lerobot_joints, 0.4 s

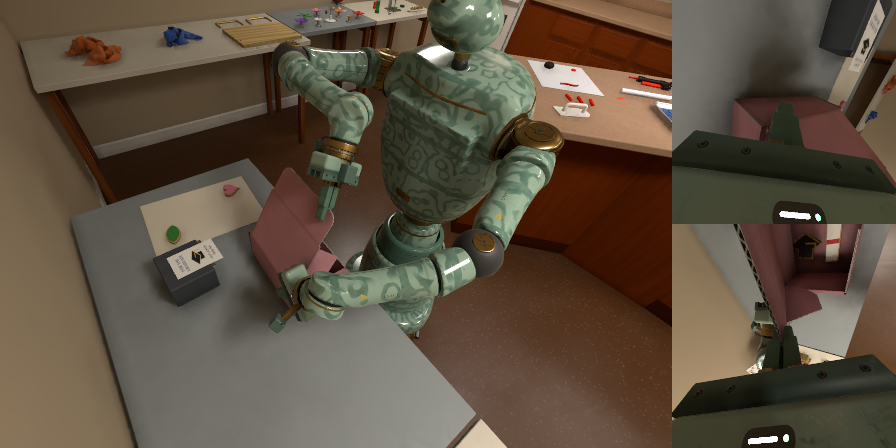R joints 111 13 -90 101 93 -84 24, 532 68 265, 52 32 -80, -85 4 -53, 2. L joints 85 22 -86 52 137 -69 35, 649 82 84, 9 -65 -75, -3 -76 65, 0. Torso joints 287. Base. Camera 835 439 755, -46 -50 -73, -79 61 8
{"right_j1.pos": 110.6, "right_j2.pos": 13.1, "right_j3.pos": -90.4, "right_j4.pos": 100.9, "right_j5.pos": 92.8, "right_j6.pos": -83.5, "right_j7.pos": 24.5, "right_grip.pos": 2, "left_j1.pos": 85.2, "left_j2.pos": 22.2, "left_j3.pos": -86.3, "left_j4.pos": 51.6, "left_j5.pos": 137.2, "left_j6.pos": -69.0, "left_j7.pos": 35.0, "left_grip.pos": 0, "t1.pos": 287.2, "forward.pos": 0.0, "left.pos": 0.0, "turn_left.pos": 0.0}

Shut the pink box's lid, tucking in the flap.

{"right_j1.pos": 109.7, "right_j2.pos": 12.5, "right_j3.pos": -97.2, "right_j4.pos": 113.5, "right_j5.pos": 69.7, "right_j6.pos": -89.3, "right_j7.pos": 41.4, "right_grip.pos": 0, "left_j1.pos": 85.2, "left_j2.pos": 22.2, "left_j3.pos": -86.3, "left_j4.pos": 51.6, "left_j5.pos": 137.2, "left_j6.pos": -69.0, "left_j7.pos": 35.0, "left_grip.pos": 0, "t1.pos": 287.2, "forward.pos": 0.0, "left.pos": 0.1, "turn_left.pos": 0.0}
